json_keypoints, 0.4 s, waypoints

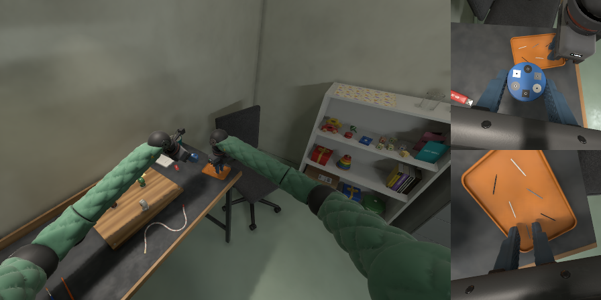R 868 -98 33, 0 1 -100, 56 -83 0, 18. L 860 36 148, 35 -54 -77, -84 -54 0, 49. Camera 152 -13 745, 77 -13 -62, -16 -99 0
{"right": {"points": [867.5, -98.5, 153.3, 856.9, -82.1, 33.4, 878.2, -113.6, 33.2]}, "left": {"points": [818.3, 101.1, 239.6, 831.0, 17.7, 147.5, 889.4, 55.1, 147.8]}}

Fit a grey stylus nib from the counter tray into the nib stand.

{"right": {"points": [867.9, -100.2, 152.9, 857.5, -83.8, 33.0, 878.8, -115.3, 32.9]}, "left": {"points": [818.9, 99.5, 240.1, 835.9, 18.8, 148.1, 885.9, 50.7, 148.3]}}
